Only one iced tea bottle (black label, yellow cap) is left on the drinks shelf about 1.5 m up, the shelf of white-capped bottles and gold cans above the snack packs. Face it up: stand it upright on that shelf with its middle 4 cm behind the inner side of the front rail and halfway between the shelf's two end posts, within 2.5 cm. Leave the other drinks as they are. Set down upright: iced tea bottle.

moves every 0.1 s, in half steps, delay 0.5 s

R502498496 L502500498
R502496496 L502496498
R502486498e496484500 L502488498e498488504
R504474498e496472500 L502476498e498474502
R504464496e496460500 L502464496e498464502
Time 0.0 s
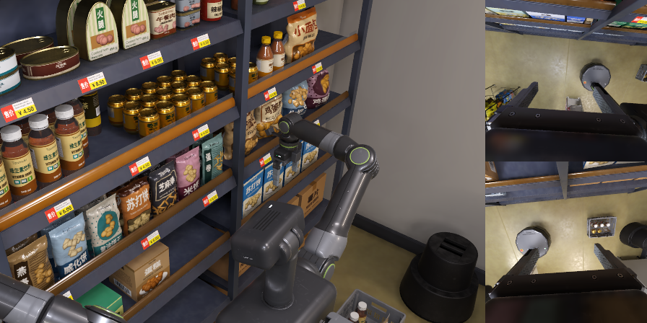C533 R549760634500600500561500579110e600709581 L377716410500600500561500579110e444689400

R502454496e494452498 L502454496e496460508
R502444496e490444496 L502446496e493458514
R502450496e492450498 L502452498e496458510
R502456496e494454500 L502456498e496458508
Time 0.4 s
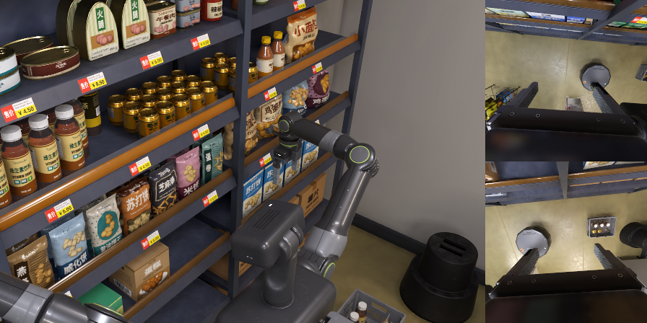C533 R549757634500600500561500579110e600706581 L377713411500600500561500579110e444687400

R502458498e494454500 L502456498e498460506
R504460498e496456500 L504460498e498460502
R504460496e496458500 L504462498e498460502
R502458496e494456500 L502460496e496460504
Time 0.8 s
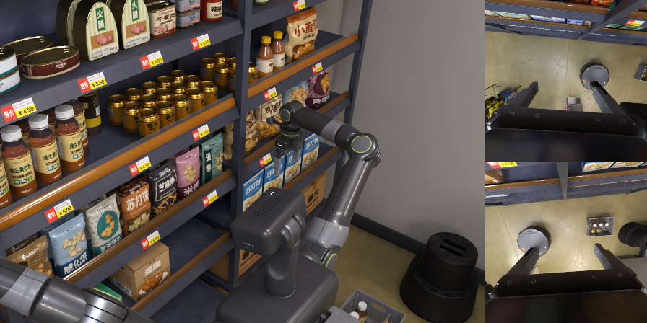C533 R549747633500600500561500579110e600696580 L377703410500600500561500579110e444677401

R502458496e494454500 L502458496e496460506
R502460496e494456500 L502460498e498460504
R502462496e496456500 L502462498e498460504
R502460498e496456500 L502460498e498460504
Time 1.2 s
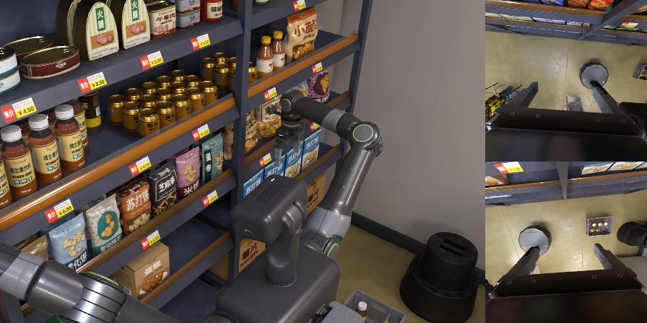C533 R549739634500600500561500579110e600689580 L377695411500600500561500579110e444670401

R504458498e494454500 L502458496e498460504
R504458496e494454500 L504458496e498460504
R502460496e496456500 L504462498e498460502
R502468496e498460502 L502470498e500460498
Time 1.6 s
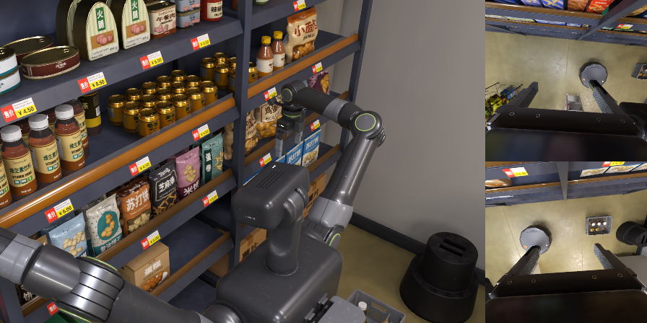C533 R549730633500600500561500579110e600680580 L377686411500600500561500579110e444662401

R502480496e500472504 L502480496e498472496
hold
hold
hold
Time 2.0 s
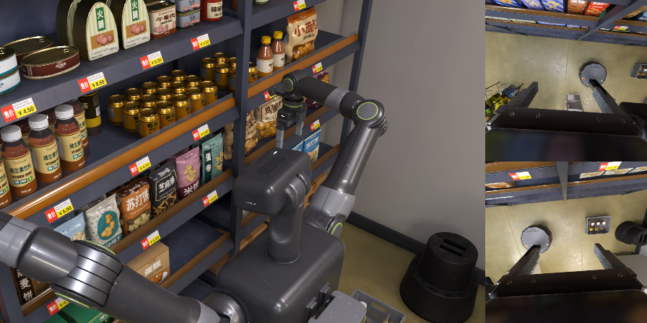C533 R549720634500600500561500579110e600669580 L377676411500600500561500579110e444650401

hold
hold
R500496496504500502493
R494494494506500506486
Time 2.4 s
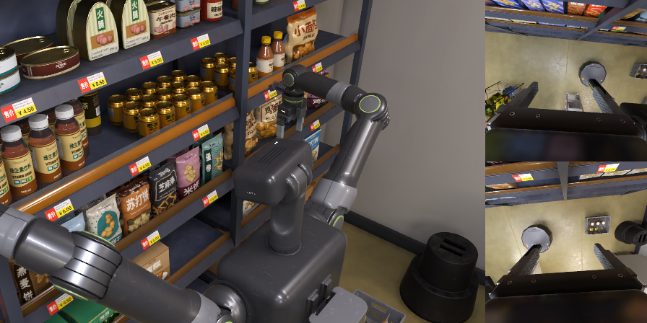C533 R549718634500600500561500579110e600666581 L377674410500600500561500579110e444647400

R483490489509498512500
R473486487515498517480
R459480482519496521500 L502500498
R447478477521494525479
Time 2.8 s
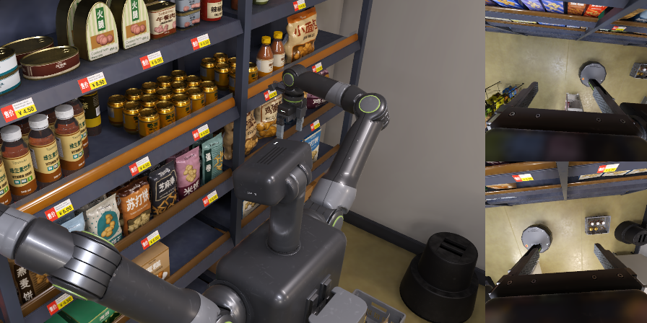C533 R548718634500600501561499579110e601667581 L377674410500600500561500579110e444647400

R439476473523494525500
R435474469525494525493e504570534
R432472467525492527500e492582546
R430470466525490527500e471580553
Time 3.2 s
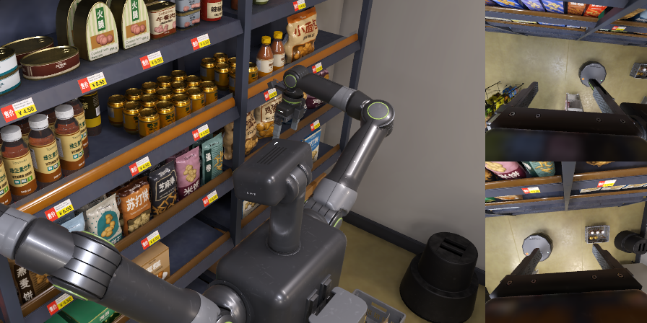C533 R542715631488599511560498580090e607674583 L377674410500600500561500579110e444647400

R430468464525492525500e453578556
R428466462525492525500
R426464462523492527500
R426462460523494527500
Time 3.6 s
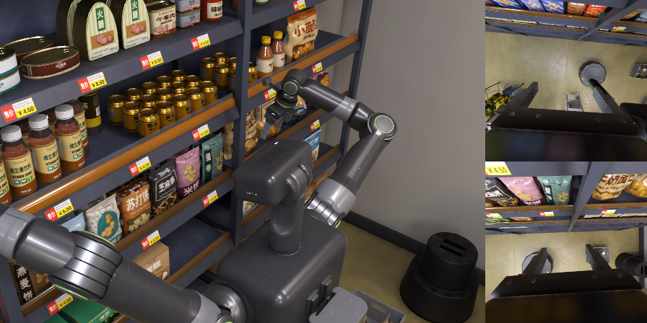C533 R527709625468591528556495583076e608689589 L377674410500600500561500579110e444647400

R428458458523494527500
R428456458523494527500
R426454456521494529500
R426452454518492531500
